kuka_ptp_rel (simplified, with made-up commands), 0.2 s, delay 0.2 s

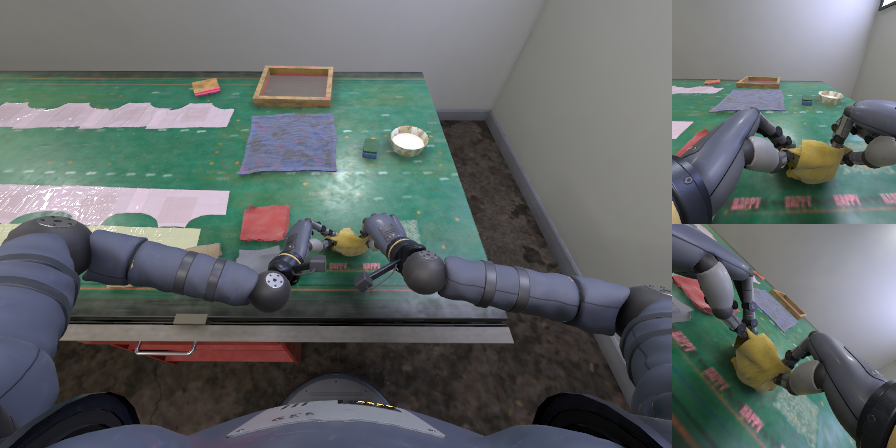R joints 40 45 -81 122 -11 -57 75, 476 -76 930, 36 13 -92, 86 33 38, 0, tips 15 38 125, 25 50 126, 8 52 126, -10 43 56, -22 42 51. L joints 62 35 -114 117 -26 -69 150, 476 18 940, 41 -59 -70, -91 -26 -31, 0, tips 15 -38 125, 24 -49 125, 7 -47 125, -10 -43 56, -22 -42 51. Torso joints 798. Base. Head 0 55. Camera 122 0 1499, 57 0 -82, 0 -100 0

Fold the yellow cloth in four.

R: PTP_REL {A1 -2.71, A2 0.53, A3 -0.49, A4 0.57, A5 -4.95, A6 0.45, A7 1.84}
R: GRIP(0.1)
L: PTP_REL {A1 -4.05, A2 -0.02, A3 1.39, A4 -0.01, A5 -3.15, A6 -1.89, A7 -1.07}
